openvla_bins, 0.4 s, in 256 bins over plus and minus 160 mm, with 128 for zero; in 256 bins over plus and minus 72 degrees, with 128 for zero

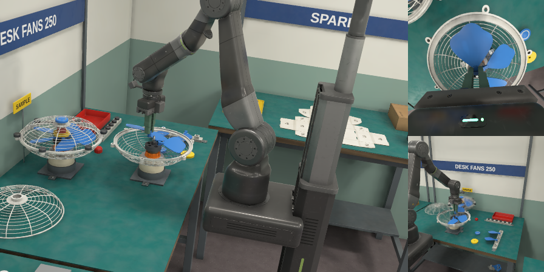R -195 -23 1769, -12 92 38, 47 -29 84, 11. Base. Camera 865, 12 -91 -39

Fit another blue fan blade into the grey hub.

124 155 138 130 119 124 0 128 128 128
